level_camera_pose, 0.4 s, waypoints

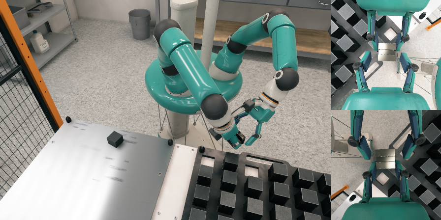R 221 638 505, 41 89 22, 48 0 -88, 45. L 252 629 519, -50 83 -26, -47 0 88, 74. Camera 747, -1 70 72, 100 1 0
R555660376541589522548500412045 L563657380450583474453500588074

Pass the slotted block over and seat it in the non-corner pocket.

R555659377541588522548499412035
